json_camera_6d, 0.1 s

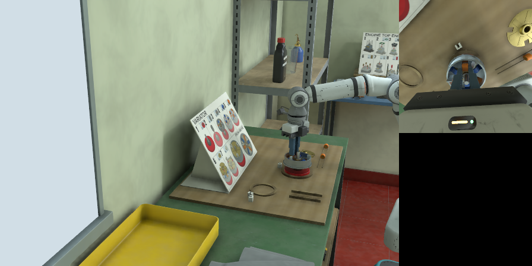R 375 73 1867, 0 94 34, 77 -22 60, 14. Base. Camera 799, 0 -94 -34
{"arm": {"position": [0.375, 0.073, 1.867], "rotation": [-0.637, -0.261, 0.725, 0.771, -0.216, 0.599], "gripper": 0.014}, "base": [0.000, 0.000, 0.000]}

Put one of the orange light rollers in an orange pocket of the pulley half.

{"arm": {"position": [0.375, 0.078, 1.869], "rotation": [-0.637, -0.262, 0.725, 0.771, -0.216, 0.600], "gripper": 0.011}, "base": [0.000, 0.000, 0.000]}
